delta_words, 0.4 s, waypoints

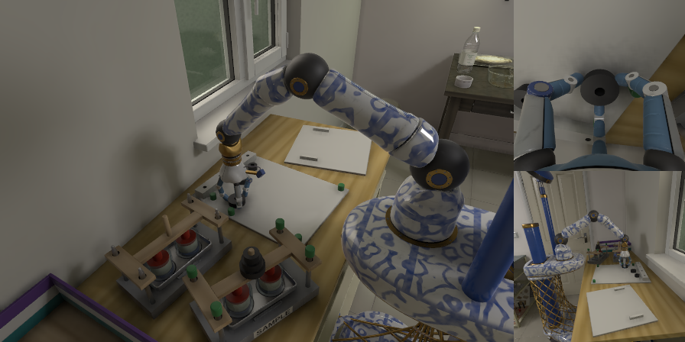R -102 716 860, 1 100 0, -72 1 -70, 53, tips 0 -35 147, 29 17 147, -30 17 147. Base. Camera 744, -3 58 82, 100 5 0

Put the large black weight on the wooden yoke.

R up 5 close 18t500515495i483490493m517491493 B500500500
